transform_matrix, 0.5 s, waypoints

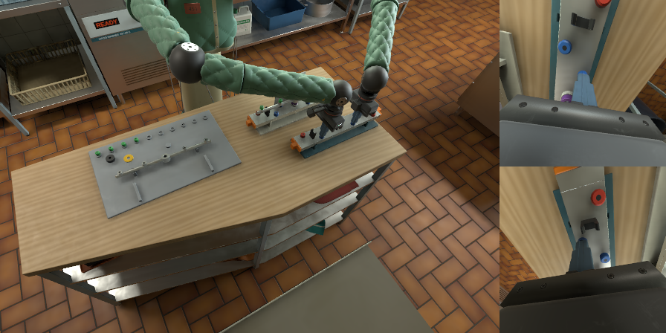R 778 312 80, 0 0 -100, -99 -15 0, 0. L 753 475 80, 2 1 -100, 99 15 2, 0. Base. Camera 1357 -246 938, -50 22 -84, 33 94 5
right matrix: 0.151 -0.988 0.002 0.778 -0.988 -0.151 0.004 0.312 -0.003 -0.003 -1.000 0.080; gripper: 0.000
left matrix: -0.152 0.988 0.022 0.753 0.988 0.152 0.007 0.475 0.004 0.022 -1.000 0.080; gripper: 0.000
base: 0.000 0.000 0.000

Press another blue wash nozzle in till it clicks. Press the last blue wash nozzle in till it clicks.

right matrix: 0.156 -0.988 -0.008 0.779 -0.988 -0.156 -0.003 0.295 0.001 0.009 -1.000 0.108; gripper: 0.040
left matrix: -0.152 0.988 0.006 0.756 0.988 0.152 0.001 0.500 0.000 0.006 -1.000 0.103
